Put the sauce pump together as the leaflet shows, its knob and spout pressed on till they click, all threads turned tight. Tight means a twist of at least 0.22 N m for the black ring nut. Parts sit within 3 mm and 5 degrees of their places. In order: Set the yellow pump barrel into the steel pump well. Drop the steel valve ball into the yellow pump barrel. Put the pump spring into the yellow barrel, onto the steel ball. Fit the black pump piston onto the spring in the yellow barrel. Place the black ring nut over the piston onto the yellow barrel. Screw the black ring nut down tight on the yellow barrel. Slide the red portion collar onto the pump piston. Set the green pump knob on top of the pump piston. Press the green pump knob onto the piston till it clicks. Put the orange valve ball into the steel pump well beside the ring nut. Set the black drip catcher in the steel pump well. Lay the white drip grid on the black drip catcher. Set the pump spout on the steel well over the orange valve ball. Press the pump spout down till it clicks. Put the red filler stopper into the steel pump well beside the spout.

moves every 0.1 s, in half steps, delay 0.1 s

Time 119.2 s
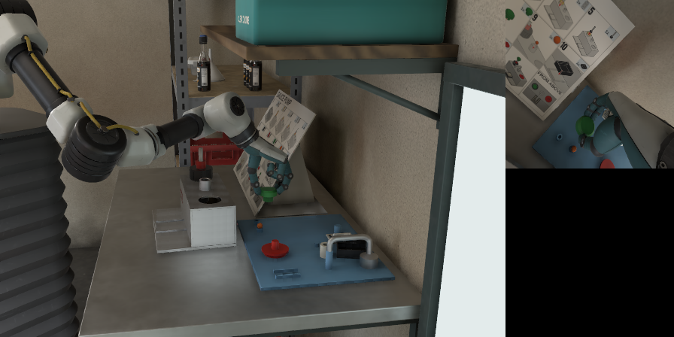C517 R507601552501600500595499532034t515522624i524570626m506570625r490543556l478541551e428564486

R435426567500496502500
R431424560500492502500
R423426551500486502500
R415430541500482500500
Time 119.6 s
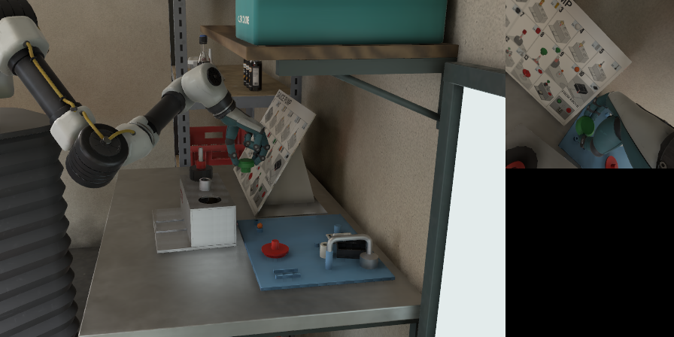C517 R493587564501600500593499536034t515522624i524570626m506570625r490543556l478541551e427569494

R409434532500478500500
R403438525500476502500
R410452519498476502500
R423468513498478502500
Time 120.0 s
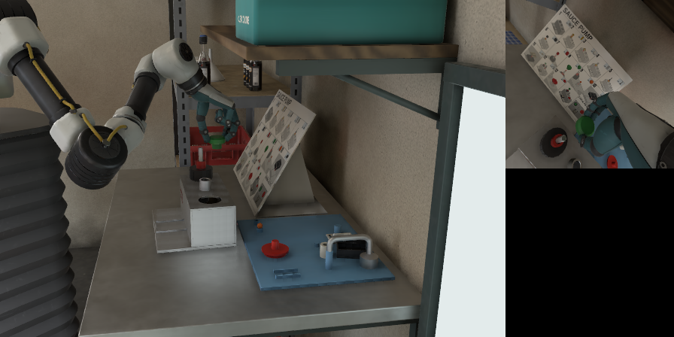C517 R475575568501600500586499550034t515522624i524570626m506570625r490543556l478541551e426570494

R449486509500484502500
R475502505500492500500
R491510506
R497510507
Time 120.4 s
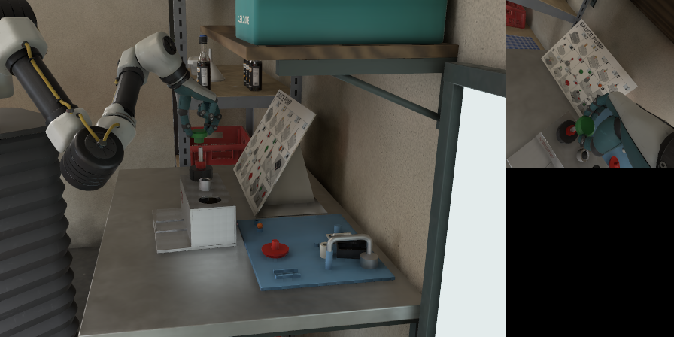C517 R468574569501600500583499556034t515522624i524570626m506570625r490543556l478541551e424570492

R499504504
R499502504
Rt504528492i497483495m499487495
hold
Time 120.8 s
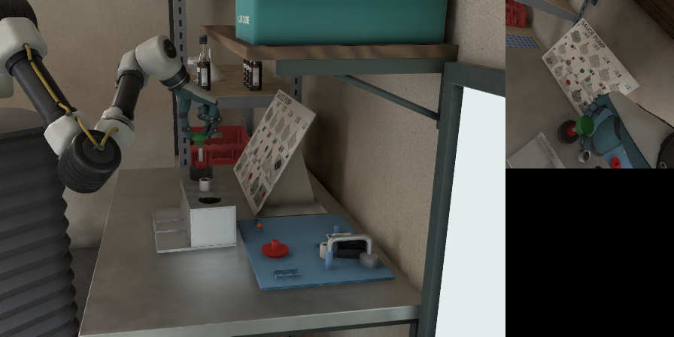C517 R468576569500600500583499556034t516522624i524570626m506570625r490543556l478541551e423571493

hold
hold
hold
R497498505
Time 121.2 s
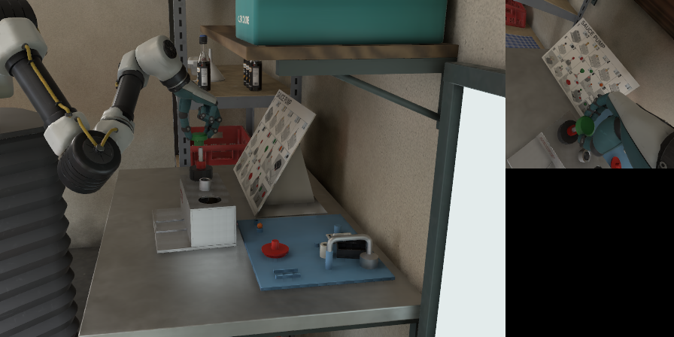C517 R468576569501600500583499556034t516521624i523570626m505570625r490543556l478541551e423571493

R497500507
hold
R499498504
hold
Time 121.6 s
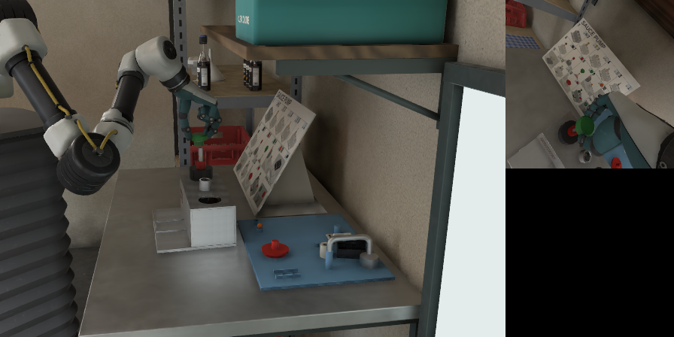C517 R468576570501600500583499556034t517521624i523570626m505570625r490543556l478541551e422573494

hold
R501504504
R505510503500500498500t502529491
R503516503
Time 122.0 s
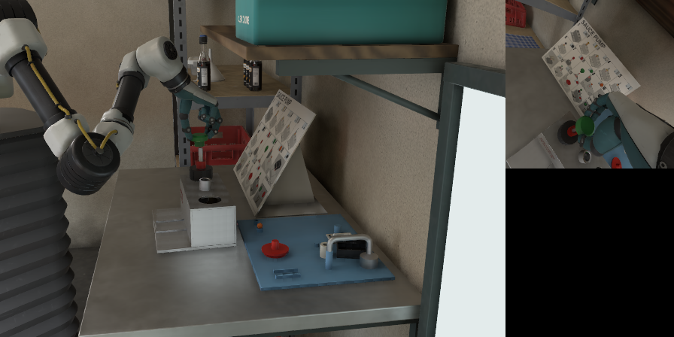C517 R469577569501600500583499556034t516521624i523570626m505570625r490543556l478541551e422573494

R501520504
R497522503
R497522503
R498524502
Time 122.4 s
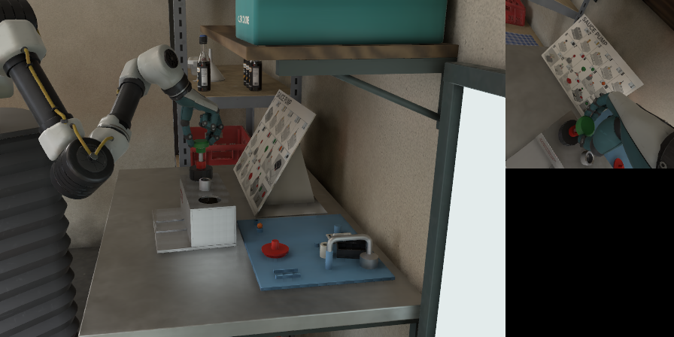C517 R469580570502600501583498556033t516521624i523570625m505570624r490543556l478541551e418575495

R500530502
R500532500
R500530500
hold
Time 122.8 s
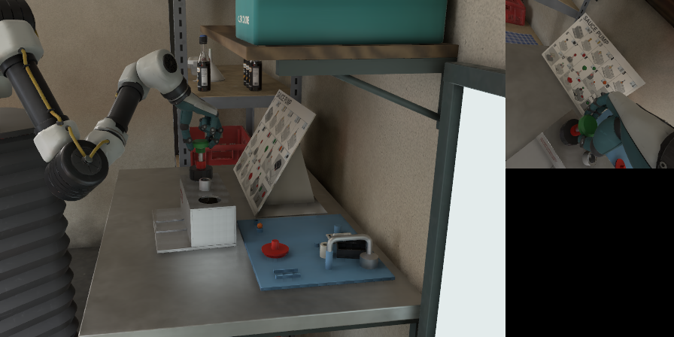C517 R469585569501600500583499556016t517532622i523563624m505564623r490543556l478541551e416577495

Rt500518494i499487497m500490498
hold
R497490505
R499484504t501520493m500491496
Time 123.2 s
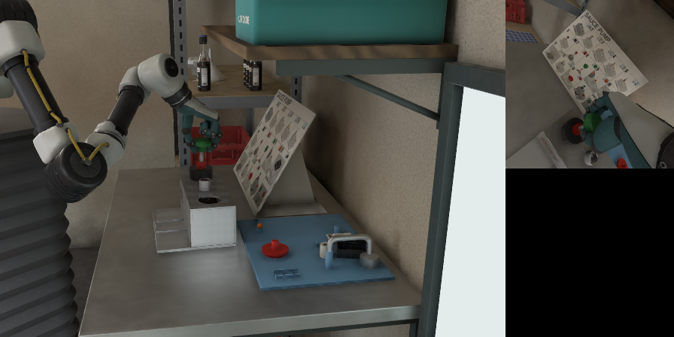C517 R469584570501600500583499556016t516531622i524562624m505563624r490543556l478541551e415577495

R498480502
R498482502
R498488502
hold
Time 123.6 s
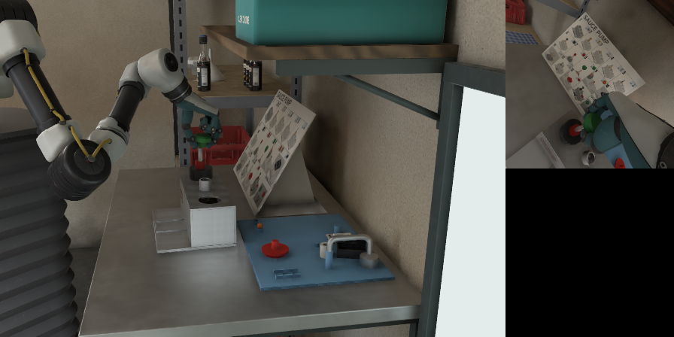C517 R469582570501600500583499556016t516531623i524562624m505563623r490543556l478541551e418576495

hold
hold
R498490502
R498486502
R499494504
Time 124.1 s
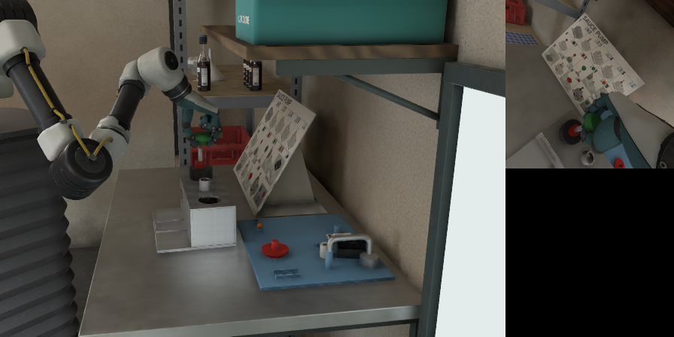C517 R469580569501600500583499556016t516531623i524562624m505563623r490543556l478541551e419575494

R497508505
R497514503
R497516503
R498516502
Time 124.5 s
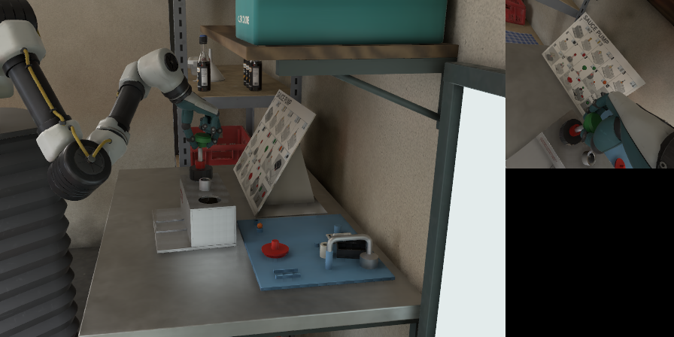C517 R469583570501600500583499556016t516531623i524562624m505563623r490543556l478541551e417576495

R498516502
R498512502
hold
Rt500513496i499491497m500492498
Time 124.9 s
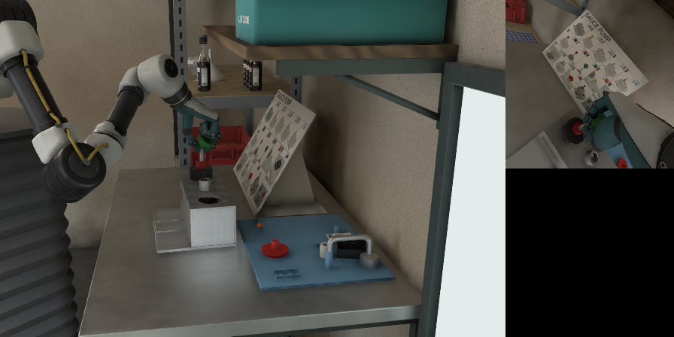C517 R469585570501600500583499556001t516540620i523555623m505558621r490543556l478541551e415578495

hold
Rt500513496
R500494502t501515495i498492497m500492497
R500486502i498493498m500491497
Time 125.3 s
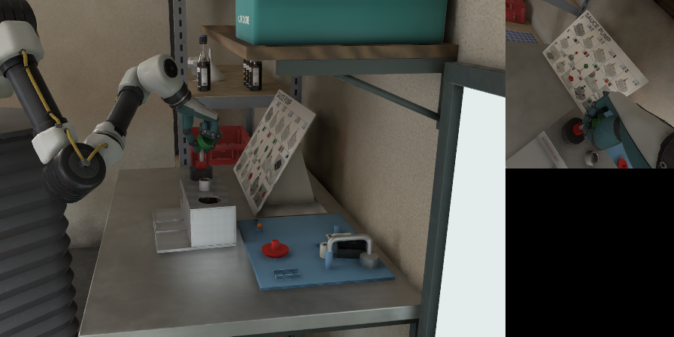C517 R469585570501600500583499556000t516540621i523552622m505557622r490543556l478541551e415577495

R500480502t501515494m500490496
R501478504t501516494i498491497m501489495
R499484504
Ri499490496m500488494
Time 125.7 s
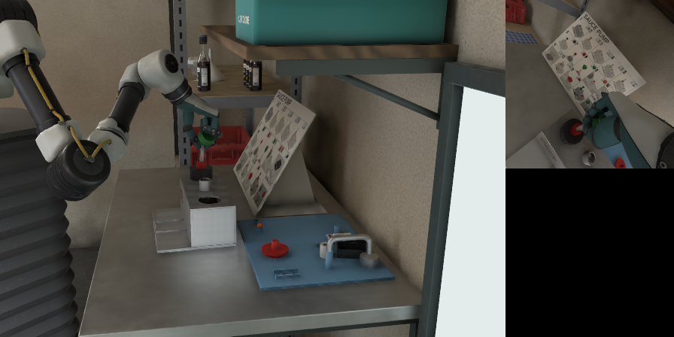C517 R469583570501600500583499556000t516540622i522552623m506557624r490543556l478541551e417576495

Rt501518493m499486494
hold
R498492502i498493498m500485493
hold
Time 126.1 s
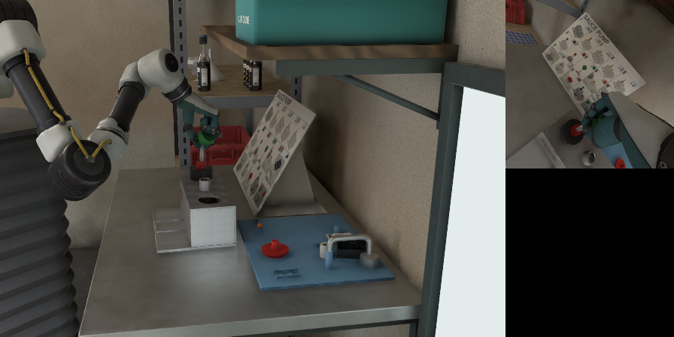C517 R469582570501600500583499556000t516540623i523548623m506557624r490543556l478541551e417576495

Rt501519492m499484491
hold
R497496503
R498502502t501520491i498492496
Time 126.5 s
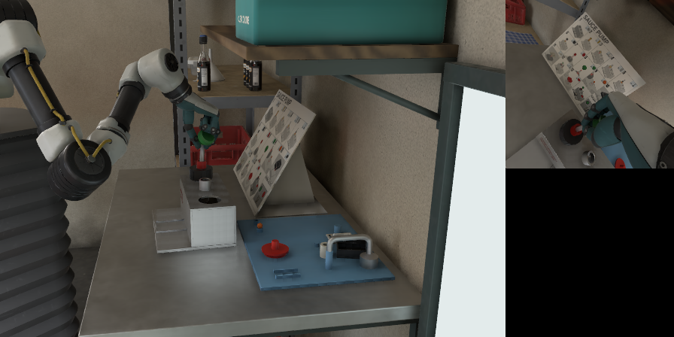C517 R469582570501600500583499556000t516541623i523547623m504556624r490543556l478541551e417576495

R498508502t500512496i499496498m501490495
R498512502t500502500i500499500m501498500
R498514502t500498500i500502500m500502500
Rt500496500i500504500m500504500
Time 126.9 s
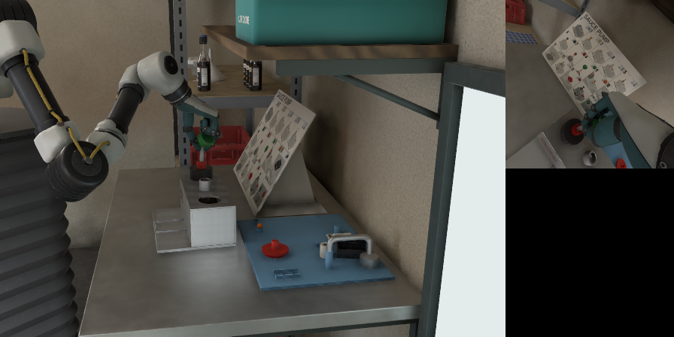C517 R469584570501600500583499556000t515538623i523547623m504557625r490543556l478541551e416577495

Rt501493500i501511501m500508500r500499502l500499501
Rt500480501i502528502m500523500r500497503l500499504
R498500502t500479501i500536501m501523500r500498506l500499503
Rt499483501i499523501m501514500r500499504l501499506
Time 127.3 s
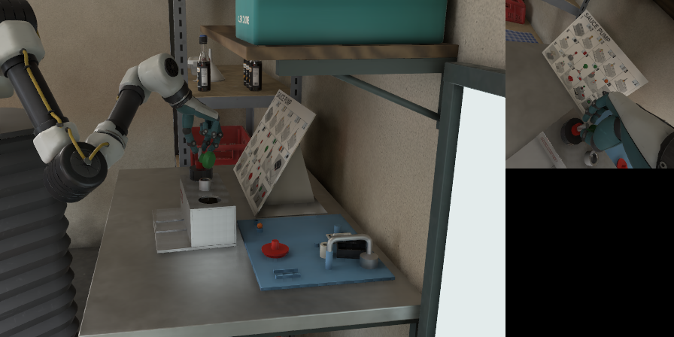C517 R469585570501600500583499556036t516523624i525572625m504576625r490540559l478540554e415577495

Ri499508500m502503500r500500503
Ri500498501r500500502
Rr500500502l500500502
Rr500500502
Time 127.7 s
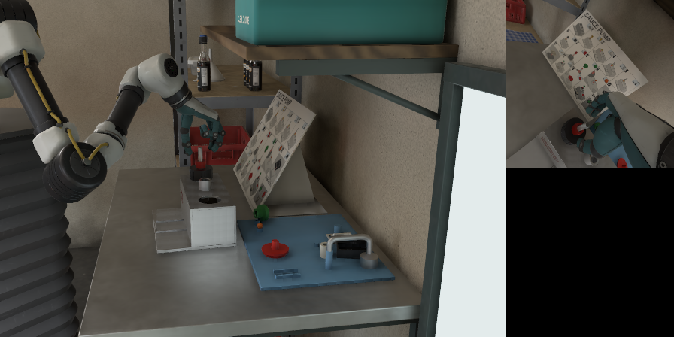C517 R469585569501600500583499556050t515514625i524580625m506579625r490540563l479540558e415577495

Rr500500502
Rr500500502
Rr500500502
hold
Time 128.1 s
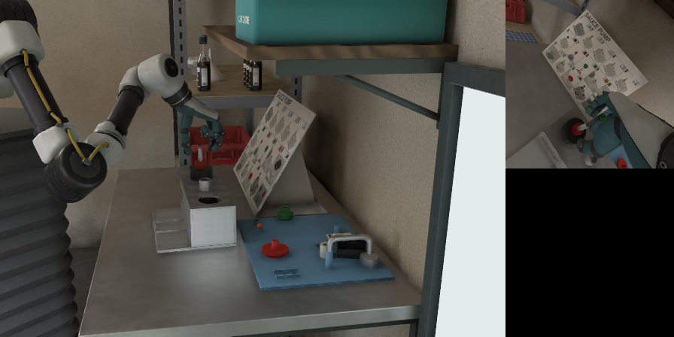C517 R469585569501600500583499556050t515514625i524579625m506579625r490540566l478540559e415577495

hold
R499484506502502500500
R502468510505504503500
R507458515508508507500
R512460520512512510500
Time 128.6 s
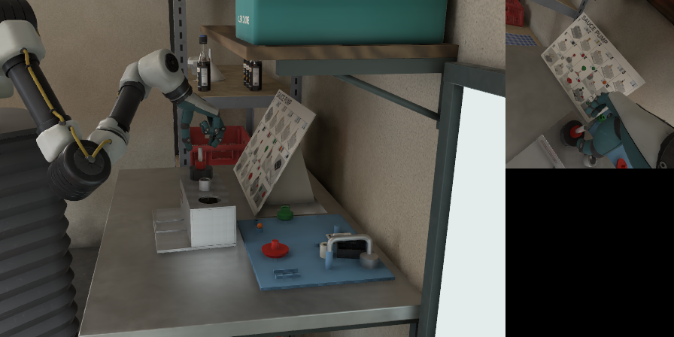C517 R470580571499600503584499554050t515514625i524579625m506579625r490540566l478540559e419575495

R512468520512512510500
R510476518510510508500
R504484511507506505500
hold
